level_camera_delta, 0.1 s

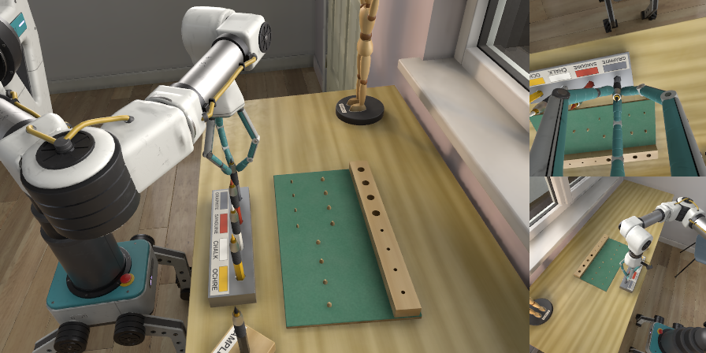R -111 545 673, 0 100 0, 60 0 80, 12, tips 0 -14 198, 9 7 198, -11 6 197. Base. Camera 1411, -5 65 76, 100 8 0

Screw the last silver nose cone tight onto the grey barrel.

R499500500499497501488t500505499i494494498m506497499 B500500500
